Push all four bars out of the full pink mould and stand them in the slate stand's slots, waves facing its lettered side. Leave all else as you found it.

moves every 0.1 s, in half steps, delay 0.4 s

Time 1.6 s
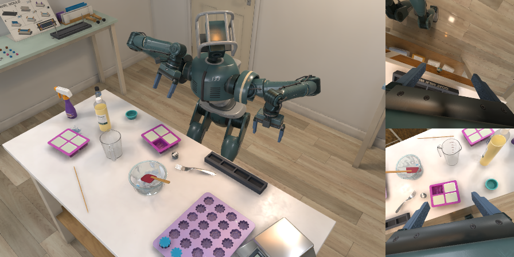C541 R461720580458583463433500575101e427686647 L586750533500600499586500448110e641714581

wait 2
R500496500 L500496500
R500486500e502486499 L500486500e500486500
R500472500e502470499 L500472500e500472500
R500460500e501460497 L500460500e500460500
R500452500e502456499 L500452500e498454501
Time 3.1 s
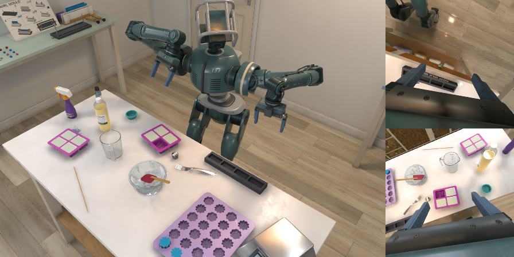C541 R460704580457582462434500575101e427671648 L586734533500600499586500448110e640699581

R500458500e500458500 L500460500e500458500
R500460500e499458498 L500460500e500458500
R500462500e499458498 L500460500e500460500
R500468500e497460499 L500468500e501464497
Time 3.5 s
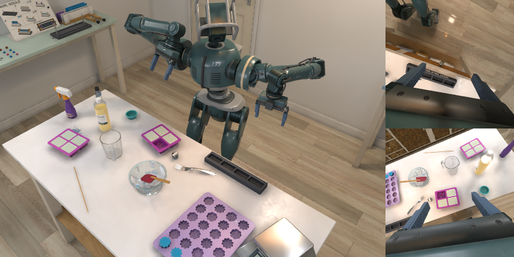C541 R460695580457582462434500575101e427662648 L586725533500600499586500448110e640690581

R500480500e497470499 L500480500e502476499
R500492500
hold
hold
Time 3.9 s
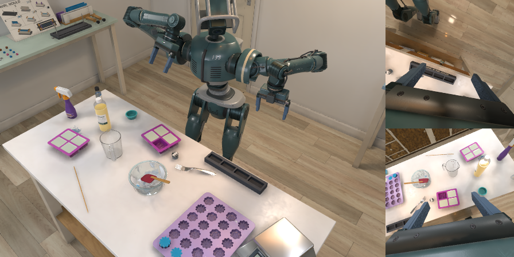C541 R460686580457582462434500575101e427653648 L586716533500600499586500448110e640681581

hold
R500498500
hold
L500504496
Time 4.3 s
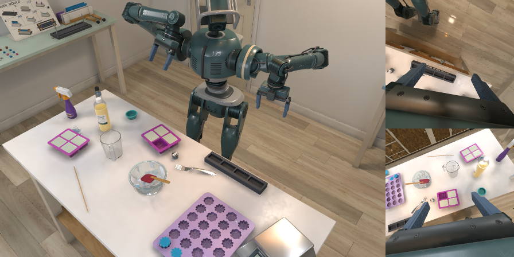C541 R460684580457582462434500575101e427650648 L586714533500600499586500448110e641678581

L500514489497500503500
L497526480496500506500e507536489
L493538471495500508500e508554482
L486550463493500511500e503566473
L473558457490502512500e499574470
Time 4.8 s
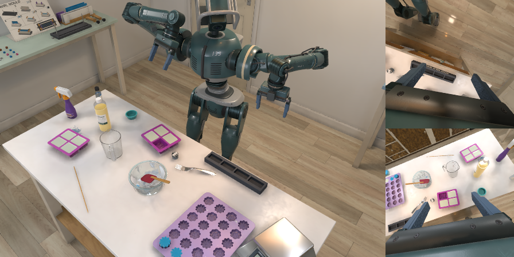C541 R460683580457582462434500575101e427650648 L586715533499600499586500448110e641678581

L458566452487506511500e490582461
L438566451485510512500e477586455
L420564451483514511500e464584445
L399554455480518510500e453574445
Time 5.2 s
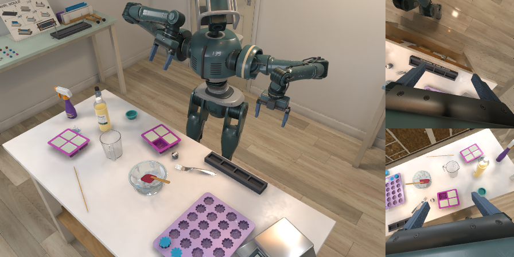C541 R460683580457582462434500575101e427650648 L584724526492600494585504448110e642688577

L384540460478522509500e439564440
L376530468478522509500e434554444
L373516475475524507500e428542446
L377504485474524505500e430526452
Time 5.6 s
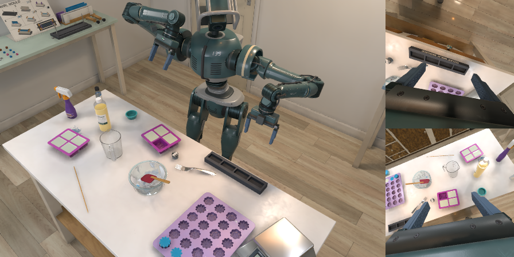C541 R460683580457582462434500575101e427650648 L569738515483597484580504441110e637707568

L386496492476522505500e435516458
L403490498478518504500e440512467
L425490501482516505500e453510477
L449492502488512502500e471502485
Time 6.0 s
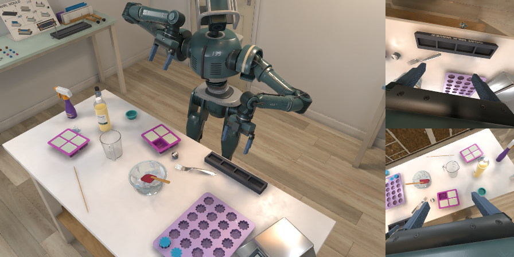C541 R460683580457582462434500575101e427650648 L543743508475592472569497428110e622719555

L475494501494506502500e485500493
hold
L500500500
hold
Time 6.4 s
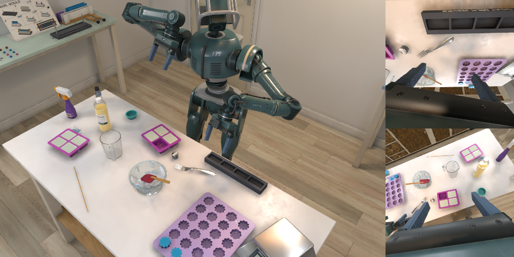C541 R460683580457582462434500575101e427650648 L523741508468587462558486420110e608721547

hold
L500480500
L500456500
L500432500
L500424500
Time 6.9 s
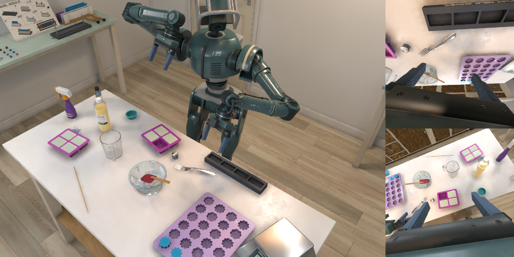C541 R460683580457582462434500575101e427649648 L522741508467586461558486420110e607722546

L499430498
L499446498
L498470501
L500490500
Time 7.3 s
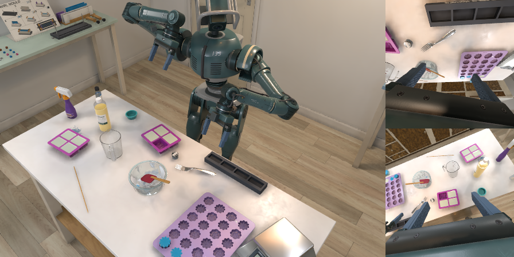C541 R460683580457582462434500575101e427649648 L522730508467586461558486420110e605719545

hold
hold
B500500498
B502499491
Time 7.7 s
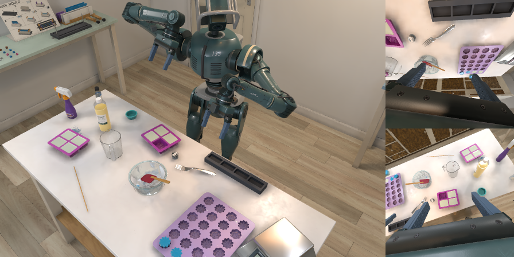C541 R460683580457582462434500575101e427649648 L522721508467586462558486420110e602715542

B504497481
B506496470
B508495460
B510494451
B511492443
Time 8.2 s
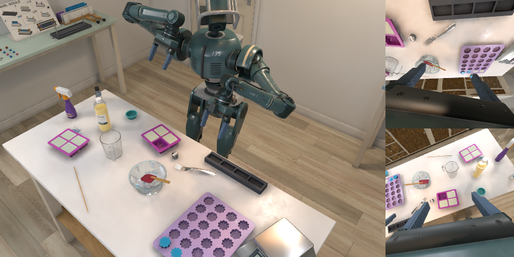C541 R459683581456582463435500576101e427649649 L519721508466586462557486419110e600715542

B512491437
B514490431
B515490425
B515489422
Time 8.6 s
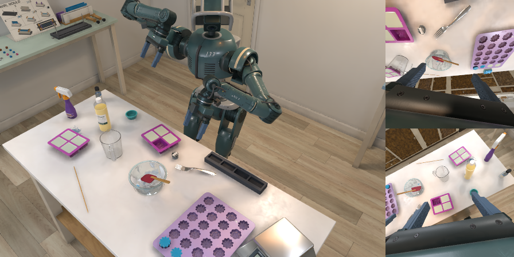C541 R443683591451582470448500585101e422649664 L492721510461586468544486411110e577715530

B515489420
L501498502498500501500 B515488419
B516489419
B516489421
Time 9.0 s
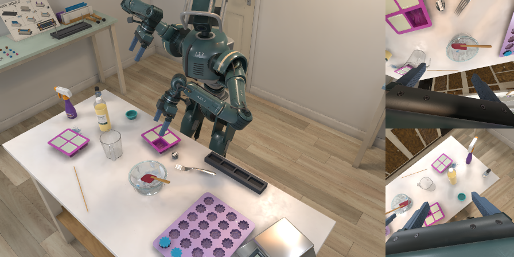C541 R427683606447582480465500594101e420649679 L459721517456586476526486404110e551715523

B515489425
B513490429
B512491433
B512492440
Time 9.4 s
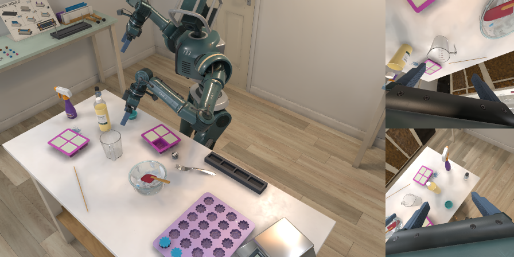C541 R410683630443582493488500599101e421649703 L421721536451586486502486401110e511715519

B511493448
B508494457
B506495466
B505497476
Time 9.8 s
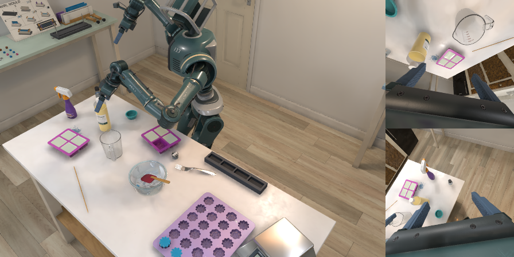C541 R401683654443582505509500600101e427650723 L392721560449586497482486403110e476715524

B503499486
hold
hold
hold
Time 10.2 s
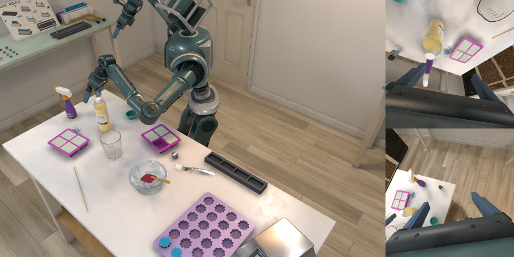C541 R399683668444582512521500598101e433650735 L378721576449586503470486406110e455715532

hold
hold
hold
hold
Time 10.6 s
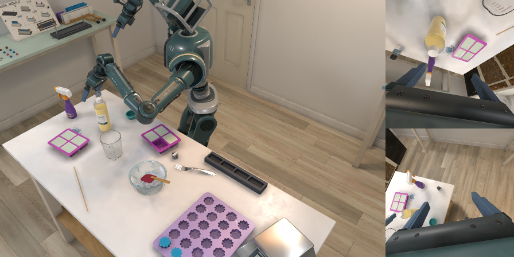C541 R398683670444582513522500597101e434649736 L376721577449586504469486406110e451715533

L496502489494512502497
L491506478489526504492
L488510468485536506500
L487510464483540506495
L485510461483544506500
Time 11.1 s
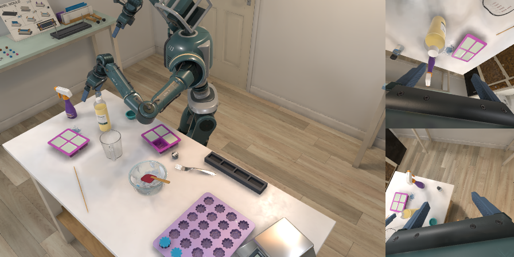C541 R398683670444582513522500597101e434649736 L376721578449586504469486406110e451715533

L485510461481544507495
L485510461482544509500
L487510460482544509495
L488512462481544507500
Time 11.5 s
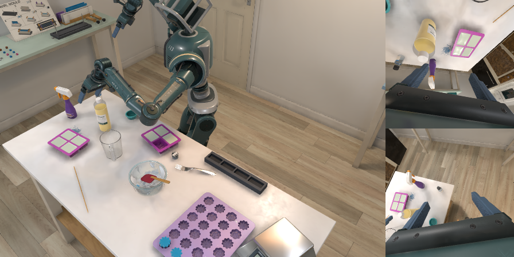C541 R398683670444582513522500597101e434649736 L374723571447585508445474421097e457715529

L486512463481544507495
L486512463481544507500
L487512460481544507495
L487510460481544507500
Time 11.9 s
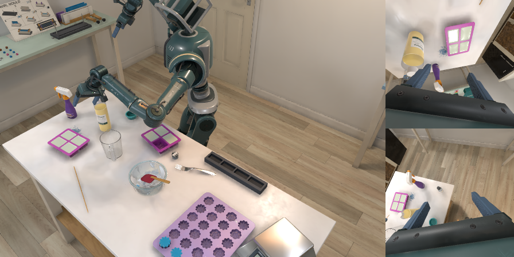C541 R398683670444582513522500597101e434649736 L371725563446583514427462443087e460715528

L488512462481544507495
L488520464481546507500
L488532464481544507500
L489550466482544509500
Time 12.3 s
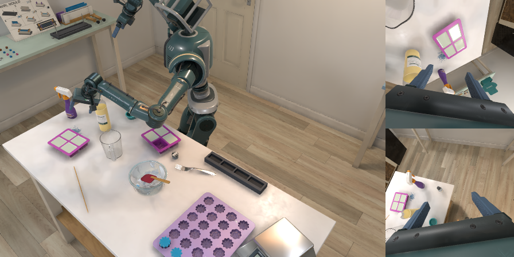C541 R398683670444582513522500597101e434649736 L368727555448583520415453475077e462715527

L491568469482542509500
L491584476483538506500
L491588482485532506500
L490582491489524504500
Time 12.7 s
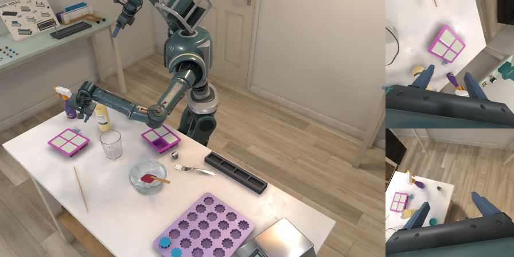C541 R398683670444582513522500597101e434649736 L365731547451583525416447510072e461716527

L490570497493514503500
L490558502496506501500e494514507
L491548505e496512506
L493528505e495506504
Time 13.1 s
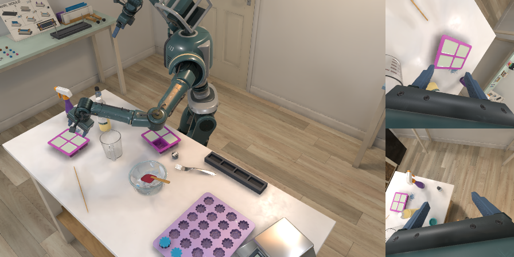C541 R398683670444582513522500597101e434649736 L363748541454584529425446539072e461721528

L496508501500500500500
hold
hold
hold
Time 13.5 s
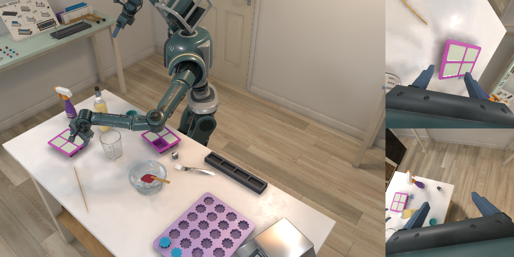C541 R398683670444582513522500597101e434649736 L361761541455585529429447546072e460725530

L491526505
L479550512
L473560519500502500500
L471550520
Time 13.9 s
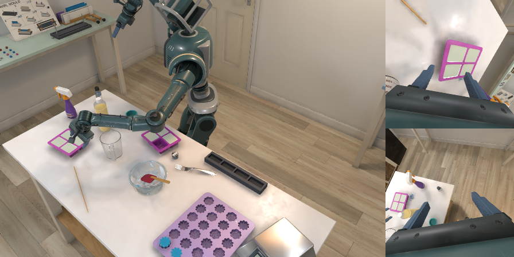C541 R398683670444582513522500597101e434649736 L360762542455585529429447546072e460725530

L471534520
L470514518500500500496
L481496512501500504500
L495482504503500507486
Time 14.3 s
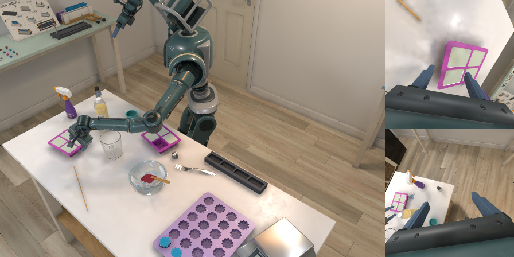C541 R398683670444582513522500597101e434649736 L356772544456585530429447547072e456728534

L503472497507498512500
L507468495509498514481
L506466498510500515500
L502464499511500517481
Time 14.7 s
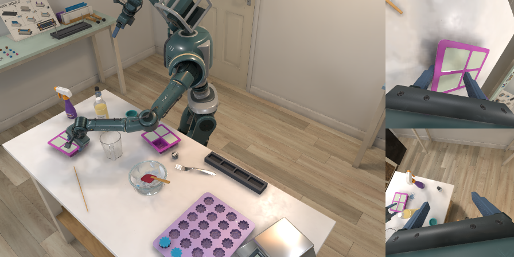C541 R398683670444582513522500597101e434649736 L351774547455584530430445546064e451730538

L498466501513500518500
L494470502513500518480
L491472505512500519500
L490474508511500517490
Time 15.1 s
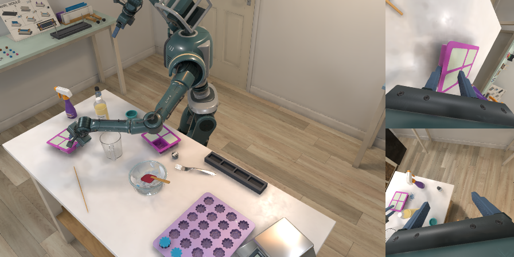C541 R398683670444582513522500597101e434649736 L352767547446576535436435542037e456731534

L488476509513500517500
L485478510512500515500
L486482509509500512494
L490486508506500511500
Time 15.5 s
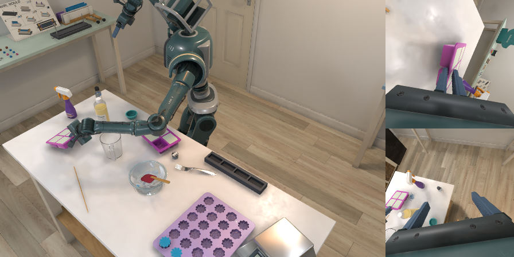C541 R398683670444582513522500597101e434649736 L351761547436565542446424536008e461732533

L495494504
hold
L498500501
hold
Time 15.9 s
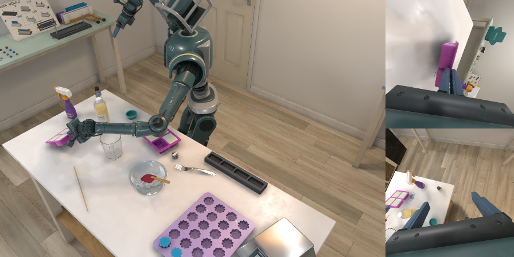C541 R398683670444582513522500597101e434649736 L348757549430555546454416530004e462734533

hold
L504488499494500489500
L507476495486500480500
L512466491481500473500
L515462488480500471500
L515458488480500471500
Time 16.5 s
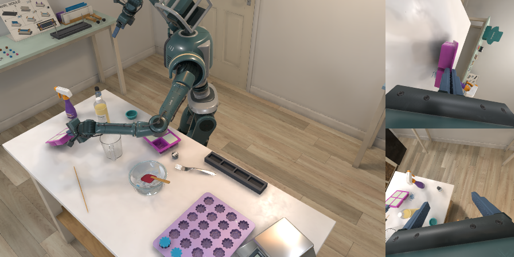C541 R398683670444582513522500597101e434649736 L348756549429553547456415529003e462734533

L515456490483500472500
L514452491484500476500
L514446491486500480500
L511430494487500483500
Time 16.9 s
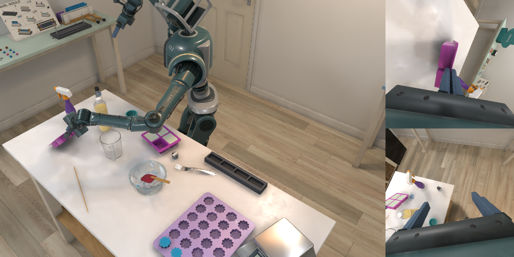C541 R398683670444582513522500597101e434649736 L350750548441571539441429539003e457727533

L507414495491500486500e467442515
L502402499495502491500
L500394500496500495500
L500392500494500496500
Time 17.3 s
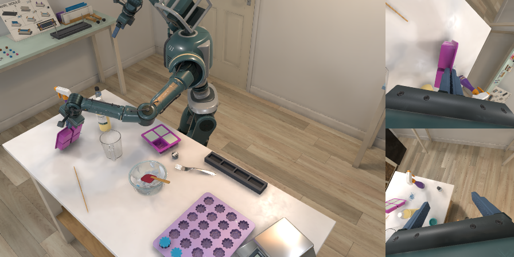C541 R398683670444582513522500597101e434649736 L354741546457586528428448547003e449717535

L499392498493500494500
L502406499495500493500
L500424500495500493500
L499456498
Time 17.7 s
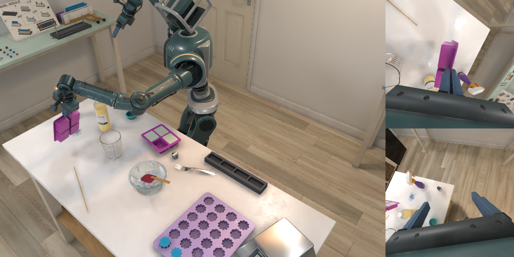C541 R398683670444582513522500597101e434649736 L355722545465591523424458550003e442705539

L500482500
hold
hold
hold
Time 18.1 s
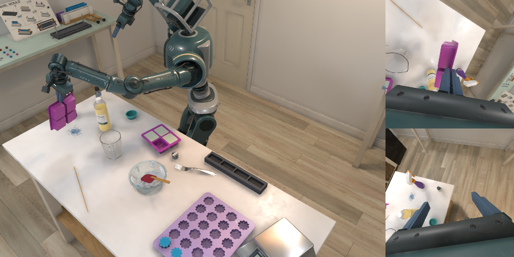C541 R398683670444582513522500597101e434649736 L355702545471594519422465551003e434689549

B495503501
B486507502
B476512503
B467517504
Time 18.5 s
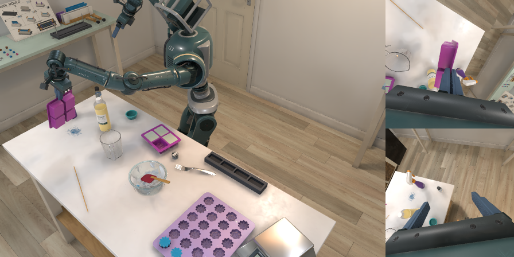C541 R398683669444582513522500597101e434649736 L355701544471594519422466552003e434687550

B459522506
B452525507
B447527507
B443530507
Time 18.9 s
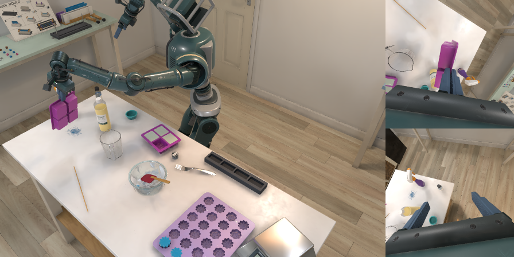C541 R403684667445582512522500598101e439650734 L361701542471594519421466551003e440688547

B441531508
B439531508
B441530508
B443529508
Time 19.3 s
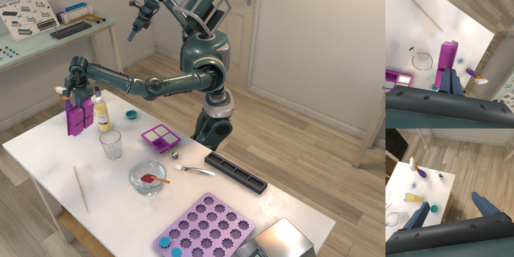C541 R424684656444582511520500598101e458650724 L384701530471594518420466550003e463688537

B448527507
B454524506
B461521505
B469516504
